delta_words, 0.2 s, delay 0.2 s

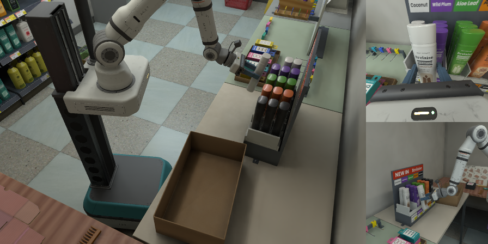R 323 726 1037, 90 38 -22, -22 -4 -97, 49. Base. Camera 937, -1 71 71, 100 1 0

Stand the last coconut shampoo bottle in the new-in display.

R right 36 up 7 away 44 tipnear 1 tipright 12 close 6 B500500500
